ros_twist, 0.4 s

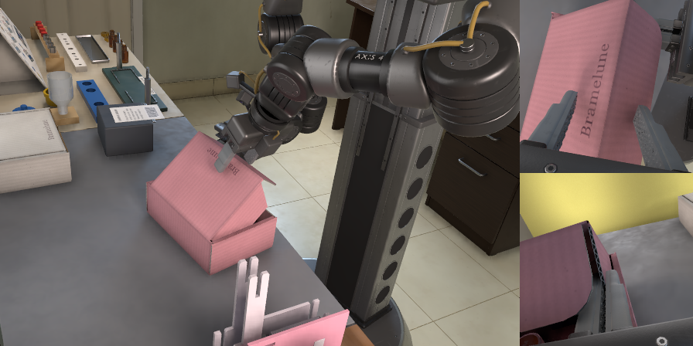R 399 -89 102, 99 -4 -16, -5 -100 -5, 2. L 403 26 158, 5 -47 -88, -100 1 -6, 59. Base. Camera 960 671 668, -59 -61 -53, -76 64 10

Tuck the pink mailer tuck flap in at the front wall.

right_twist: {linear: {x: 0.000, y: 0.000, z: 0.000}, angular: {x: 0.00, y: 0.00, z: 0.00}}
right_gripper: {position: 0.000}
left_twist: {linear: {x: -0.017, y: -0.002, z: 0.036}, angular: {x: -0.01, y: -0.39, z: 0.00}}
left_gripper: {position: 0.058}
cmd_vel: {linear: {x: 0.000, y: 0.000}, angular: {z: 0.000}}
